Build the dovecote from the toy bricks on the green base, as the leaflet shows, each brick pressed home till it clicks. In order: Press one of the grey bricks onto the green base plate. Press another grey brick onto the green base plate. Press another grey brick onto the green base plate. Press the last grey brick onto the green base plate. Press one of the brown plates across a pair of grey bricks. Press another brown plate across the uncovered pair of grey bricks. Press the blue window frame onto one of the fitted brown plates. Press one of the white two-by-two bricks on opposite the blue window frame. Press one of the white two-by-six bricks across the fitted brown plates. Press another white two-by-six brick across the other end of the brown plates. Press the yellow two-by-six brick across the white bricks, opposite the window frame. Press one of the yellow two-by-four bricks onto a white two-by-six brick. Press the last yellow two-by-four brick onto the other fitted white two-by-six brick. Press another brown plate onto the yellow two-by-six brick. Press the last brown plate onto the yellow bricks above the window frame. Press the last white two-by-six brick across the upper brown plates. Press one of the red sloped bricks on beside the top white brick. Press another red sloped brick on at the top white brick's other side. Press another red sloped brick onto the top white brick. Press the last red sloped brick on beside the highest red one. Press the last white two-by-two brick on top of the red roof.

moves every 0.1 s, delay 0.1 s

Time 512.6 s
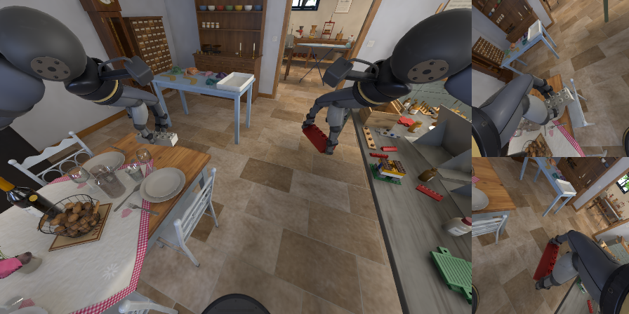C544 R552560330500600500486500599091t515493624i524599626m506599626r490543555l478542550e628532270 L450560330500600499486499401025t515473624i523432625m506432625r490457556l478458551e380545286 E500543

B549496443
B545497447
B540497453
L499499498 B535498460
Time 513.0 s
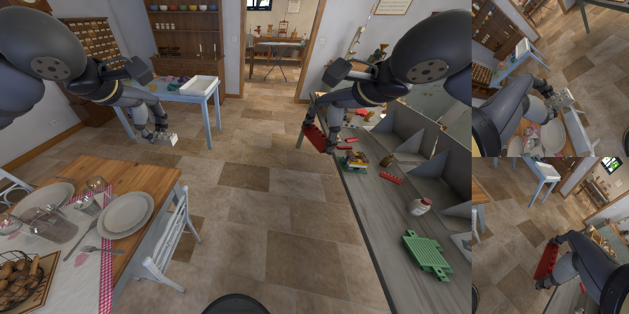C544 R552560330500600500486500599091t515493624i524599626m506599626r490543555l478542550e626532271 L450560331500600499486499401025t515473624i523432625m506432625r490457556l478458551e378545280 E500543

B530498467
B525498473
R499499498 B520499479
B515499487
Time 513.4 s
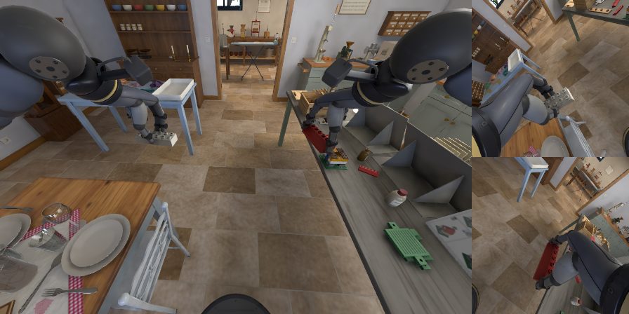C544 R552560330500600500486500599091t515493624i524599626m506599626r490543555l478542550e626532271 L449560330500600499486499401025t515473624i523432625m506432625r490457556l478458551e378545281 E500543

R498499499 L498500498 B509499492
hold
hold
hold
